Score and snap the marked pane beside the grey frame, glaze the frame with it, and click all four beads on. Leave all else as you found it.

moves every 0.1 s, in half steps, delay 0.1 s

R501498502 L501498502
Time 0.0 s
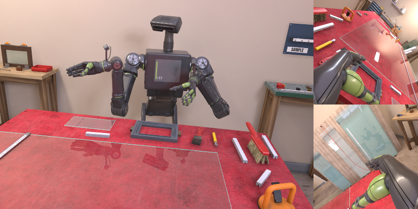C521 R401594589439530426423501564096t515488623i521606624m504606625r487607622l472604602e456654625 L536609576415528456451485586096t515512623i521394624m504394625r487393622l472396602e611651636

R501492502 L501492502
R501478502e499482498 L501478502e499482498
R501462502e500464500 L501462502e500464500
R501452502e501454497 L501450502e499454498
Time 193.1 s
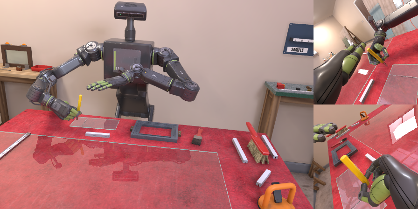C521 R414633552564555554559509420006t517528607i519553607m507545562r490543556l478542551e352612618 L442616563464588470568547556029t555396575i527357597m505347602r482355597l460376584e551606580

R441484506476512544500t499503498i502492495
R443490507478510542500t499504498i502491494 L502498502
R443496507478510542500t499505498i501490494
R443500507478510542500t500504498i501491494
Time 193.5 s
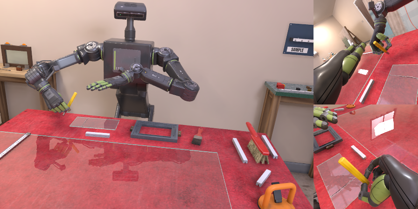C521 R398631553543583535547513413005t517529607i520553608m507545562r490543556l478542551e341600627 L442616563464588470568547556029t555396575i527357597m505347602r482355597l460376584e551606580

R443502509476510544500t500501499i501493495
R443508509476510544500t500501498i501492494
R443516509478510542500t500500499i502492495
R445520507478512542500
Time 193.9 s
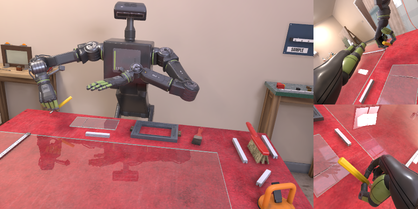C521 R384633554514597518536512407006t517528607i521552607m507545562r490543556l478542551e336595636 L442616563464588470568547556029t555396575i527357597m505347602r482355597l460376584e551606580

R445524507476512544500i499494496
R445530507476510544500t500502498
R445534507478510542500t501503498
R451544507480510538500
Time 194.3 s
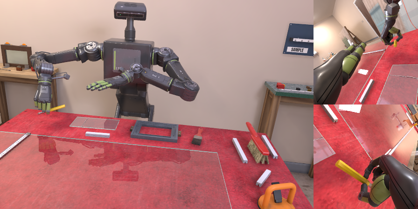C521 R372639555486599503525507404006t517527607i520552607m507545562r490543556l478542551e334593642 L442616563464588470568547556029t555396575i527357597m505347602r482355597l460376584e551606580

R459548504481508534500
R476544504488504523500t499502499e499506508
R492532503
R498522502
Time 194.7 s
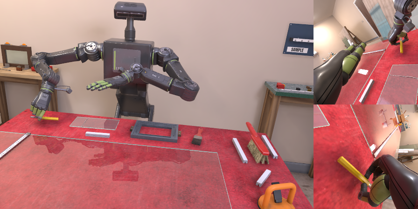C521 R362650556463592493519500402006t517528607i519552607m507545562r490543556l478542551e334594645 L442616563464588470568547556029t555396575i527357597m505347602r482355597l460376584e551606580

R502516502
hold
R502500500
hold
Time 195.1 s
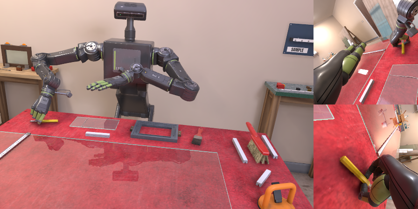C521 R362653556462592493519500402006t517528607i519553607m507545562r490543556l478542551e334595645 L442616563464588470568547556029t555396575i527357597m505347602r482355597l460376584e551606580

Ri501493495
Ri501494497
Rt500501500i500498499
Rt500499500i500501500
Rt500496500i500503500
Rt499494500i499505500
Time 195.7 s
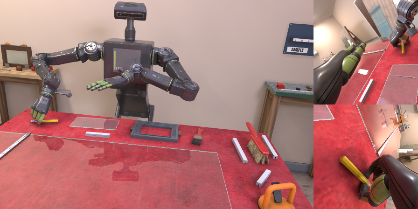C521 R362653555463592493519500402007t516527607i519554608m507545562r490543556l478542551e334595645 L442616563464588470568547556029t555396575i527357597m505347602r482355597l460376584e551606580

Rt498488501i498518500m500499505r500498504l500498504
Rt498489500i498521499m500498507r500499503l500499503
Rt499491499i498519499m500499508r500498507l501498506
Ri499507500m500500506r500499504l501499503
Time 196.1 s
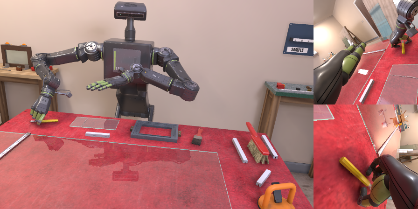C521 R362653555462592493519500402027t514516607i517572607m507543568r490542559l478540554e334595645 L442616563464588470568547556029t555396575i527357597m505347602r482355597l460376584e551606580

Rt502498498i500497501m500500505r500500504
Ri500494501r500500502l500500502
Rt502499498i500495501r500500502
Rt502504499i500500501r500499503l500500503
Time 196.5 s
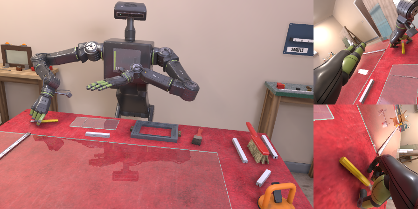C521 R362653555462592493519500402027t515515607i517572607m507543574r490541564l478539557e334595645 L442616563464588470568547556029t555396575i527357597m505347602r482355597l460376584e551606580

R502498502497500506500t501505499i500502500
R502496502497500510500t500502500i500500499l501500501
R502496502497500510500t500502500i500502500
R504496500497500510500
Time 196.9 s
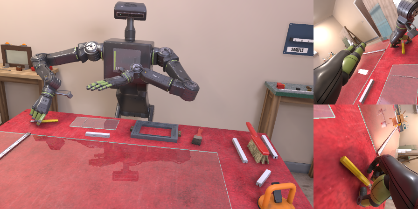C521 R362653555458591492519500402024t516519606i517572607m507543574r490540566l479539560e334596645 L442616563464588470568547556029t555396575i527357597m505347602r482355597l460376584e551606580

Ri500501501
hold
R500496502
R500496502
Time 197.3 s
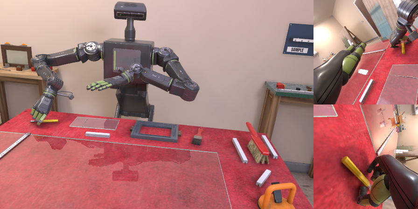C521 R362653555455589491519500402023t517520606i517573608m507543574r490540566l479539559e334597644 L442616563464588470568547556029t555396575i527357597m505347602r482355597l460376584e551606580

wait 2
Rt500502500i500498499
R500498502500496500500t500505499i500495498m500500498r500500498l500500499
Rt500502500i500498500m499500500r500500499l500499500
R500500502500496500500t501505499i501495499m500500498r500500498l500500499
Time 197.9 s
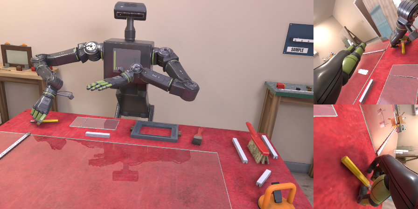C521 R361652555456589491520500402018t517523606i517570607m507543573r490540565l479539559e334596645 L442616563464588470568547556029t555396575i527357597m505347602r482355597l460376584e551606580

Rt500499500i500499500m500500501r500500501l500500501
Rt501504499i501495499m500500499r500500499l500501499
Rt500498501i500502501m500500502r500500501l500500501
Rt500503501i500496501
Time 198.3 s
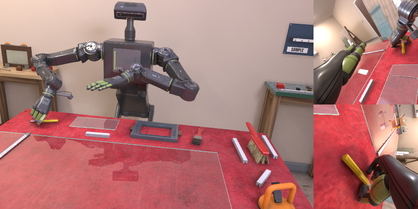C521 R361653555456589490522500402016t517525606i517567606m506543573r490540565l478539559e334596645 L442616563464588470568547556029t555396575i527357597m505347602r482355597l460376584e551606580

Rt500503501
Ri500496501
Rt500504500i500497500
hold
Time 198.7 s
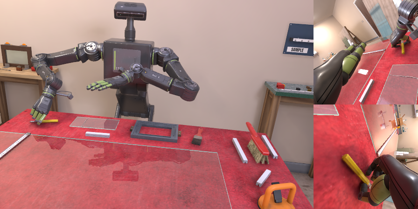C521 R361653555456589490521500402011t517528606i518564607m506543574r490540566l478539560e334596645 L442616563464588470568547556029t555396575i527357597m505347602r482355597l460376584e551606580

Rt500501499i500498499m500500499l501500499
Rt501503498i501495498m500500497r500500497l501500497
hold
Rt501504499i501495499m500500497r500500497l501500497
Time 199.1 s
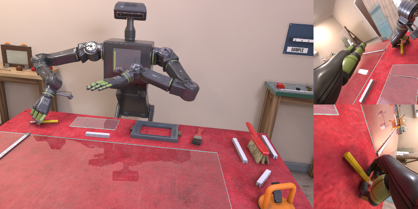C521 R361653555456589490521500402005t518532605i518560606m507543572r490540564l479539558e334596645 L442616563464588470568547556029t555396575i527357597m505347602r482355597l460376584e551606580

Rt500502500i500498500m500500497r500500497l501501497
Rt500500501i500499501m500500497
Rm500500497r500500497l500501498
Rt500501500i500498500m500501498r500501498
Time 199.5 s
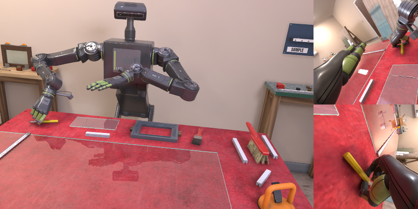C521 R361653555456589490521500402003t518533606i518559607m507543569r490540561l479540555e334596645 L442616563464588470568547556029t555396575i527357597m505347602r482355597l460376584e551606580

hold
Rr500501501l500500501
Ri500499500m500500502l500500502
Rr500500502
Rt500502499i501497499m500500503
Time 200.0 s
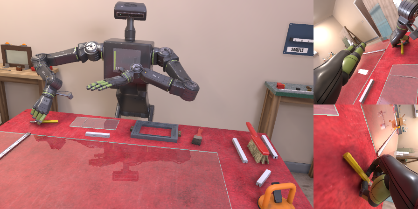C521 R361653555456589490522500402003t518533606i518559607m507544569r490541561l479540555e334596645 L442616563464588470568547556029t555396575i527357597m505347602r482355597l460376584e551606580

R502500500t500505497i501494497m499500500
Rt501509496i502490495m500500497r500501498l500500498
Rt501509496r500500497
Rt501510496i502489495m500500497
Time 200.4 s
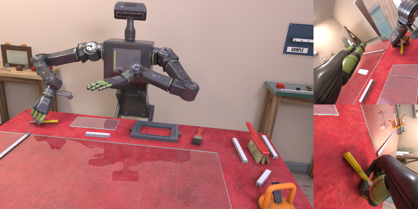C521 R361653555456589490521500402002t518534606i519558607m506544568r490541560l478540555e334596645 L442616563464588470568547556029t555396575i527357597m505347602r482355597l460376584e551606580

Rm500500497r499501497l501501498
hold
Rm500501498l500501498
hold
Rm500501499r500501499
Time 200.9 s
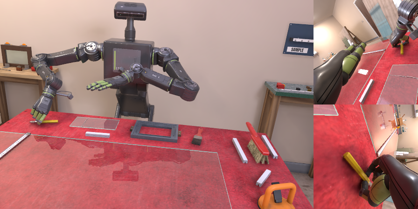C521 R361653555456589490521500402003t518534606i519558608m506545563r490543556l478541551e334596645 L442616563464588470568547556029t555396575i527357597m505347602r482355597l460376584e551606580

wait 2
R502496502
R502490502
R502470502
R504448502
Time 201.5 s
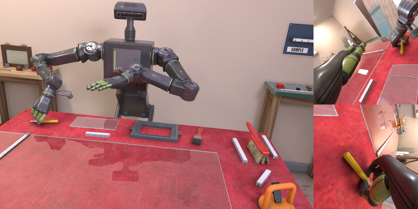C521 R361650555456589490521500402003t518534606i519558608m506545563r490543556l478541551e334595645 L442616563464588470568547556029t555396575i527357597m505347602r482355597l460376584e551606580

R518432504501500488500
R533430507503502472500
R547444511504506460500
R553462513507506452500
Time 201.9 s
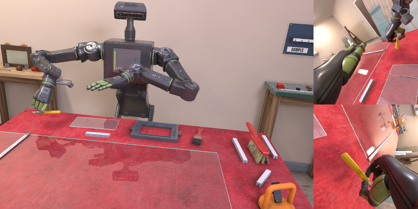C521 R367638556468594491520498402003t518534606i519558608m506545563r490543556l478541551e333591646 L442616563464588470568547556029t555396575i527357597m505347602r482355597l460376584e551606580

R557474514507506448500
R557478514505506448500
R557482514505506450500
R557486514507506450500
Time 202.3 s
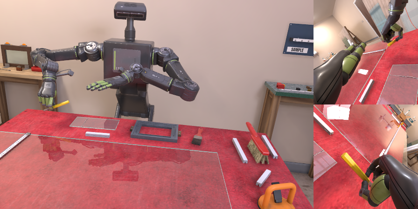C521 R382633559510599495513494401003t518534606i519558608m506545563r490543556l478541551e332589649 L442616563464588470568547556029t555396575i527357597m505347602r482355597l460376584e551606580

R559490514507506448500
R557494514507508448500
R557498516505506450500
R559500516505506450500
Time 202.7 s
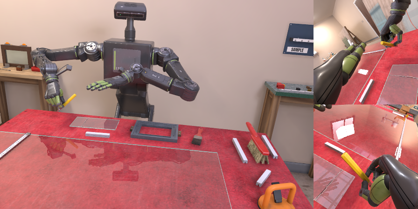C521 R396632561546589498506494400003t518534606i519558608m506545563r490543556l478541551e332589651 L442616563464588470568547556029t555396575i527357597m505347602r482355597l460376584e551606580

R561504516505506450500
R561508514507506448500
R561512516507506448500
R559514516505506452500
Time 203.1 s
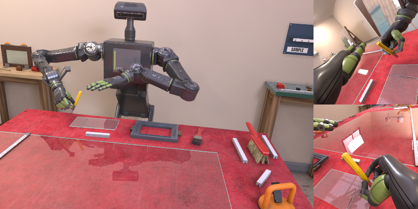C521 R410633564576565498500497400003t518534606i519558608m506545563r490543556l478541551e333593652 L442616563464588470568547556029t555396575i527357597m505347602r482355597l460376584e551606580

R549516513504506460500
R535514509503504470500e510532497
R520508506502502484500
R510502503
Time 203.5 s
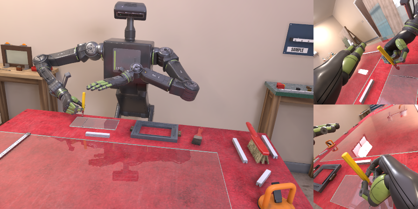C521 R418636565589546496496499400003t518534606i519558608m506545563r490543556l478541551e334599652 L442616563464588470568547556029t555396575i527357597m505347602r482355597l460376584e551605580

hold
hold
R503498492500502500500 L483502492500506500500
R502498482498504498500 L462506482500514500500
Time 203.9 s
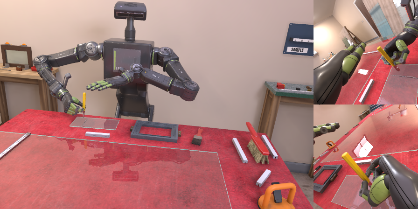C521 R419636565589546495496499400003t518534606i519558608m506545563r490543556l478541551e334600651 L441617563463588470569547555029t555396575i527357597m505347602r482355597l460376584e550606580

R503500472498506496500 L442510472500520500500
R503502468498506496500 L427512467500526500500
R505502464498506496500 L421512464500528502500
R505502464498508496500 L421512464500526502500e444474473
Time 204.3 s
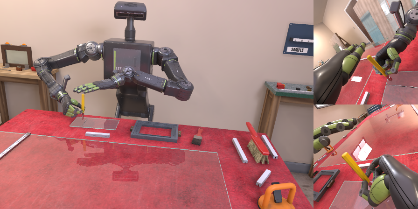C521 R419636557590542491491498400003t518534606i519558608m506545563r490543556l478541551e336604647 L425619556459588478578547542029t555396575i527357597m505347602r482355597l460376584e540603575

R505502468498508498500 L427516467500526502500
R503504472500506498500i502489493 L435520470500524502500
R502508482500504498500 L460526480500514502500
R503508494 L486530495
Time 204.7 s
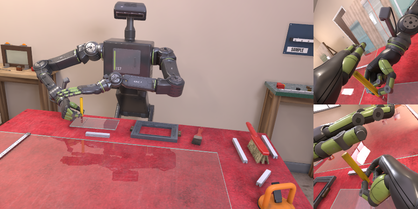C521 R419637551591540487487498401003t518534606i519558608m506545563r490543556l478541551e338605643 L412624550456588484583547530029t555396575i527357597m505347602r482355597l460376584e531598572

R502506502 L500526502
R504504502 L502518502
L502508502
L502502502
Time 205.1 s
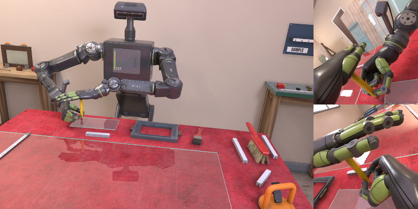C521 R419639551591540487486497401003t518534606i518558608m506545563r490543556l478541551e339607643 L411629550455588485583547529029t555396575i527357597m505347602r482355597l460376584e529601572

hold
hold
hold
Re505514507
Re511530515
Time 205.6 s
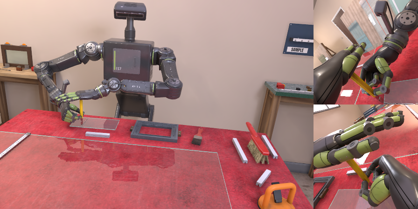C521 R419639551590540486486497401003t518534606i518558608m506545563r490543556l478541551e339608643 L411629550455588485583547529029t555396575i527357597m505347602r482355597l460376584e529602572

Re516538518
Re518542518
Re522544518
Re526548519
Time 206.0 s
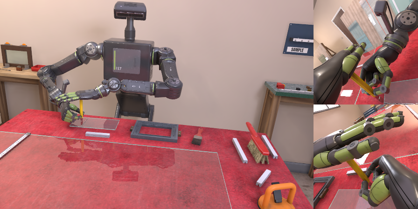C521 R419639551590540487487498401003t518534606i518558608m506545563r490543556l478541551e343617647 L411629550455588485583547529029t555396575i527357597m505347602r482355597l460376584e529602572

Re530550519
Re536552518
R502496500e541552516
Re533540511
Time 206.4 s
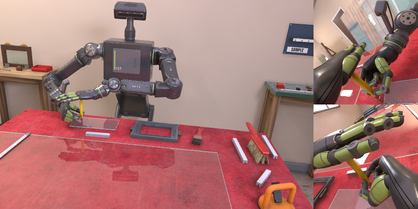C521 R419639551590540487487497401003t518534606i518558608m506545563r490543556l478541551e351628651 L411629550455588485583547529029t555396575i527357597m505347602r482355597l460376584e529601572

hold
hold
hold
R502502502500498498500 L500506502500502500500
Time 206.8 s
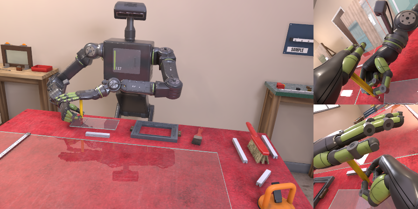C521 R419639551590541487487497401003t518534606i518558608m506545563r490543556l478541551e352631652 L411629550455588485583547529029t555396575i527357597m505347602r482355597l460376584e529601572

R500506504498496498500 L498516504
R500506504 L498520504
R502504502500498500500 L498518504
L500508504
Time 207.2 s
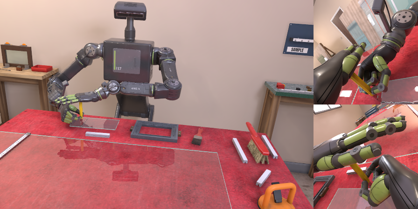C521 R419641551591539488489497401003t518534606i518558608m506545563r490543556l478541551e353631652 L410633551455588485583547528029t555396575i527357597m505347602r482355597l460376584e528604573

hold
R502498502
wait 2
L502502500
L502504500
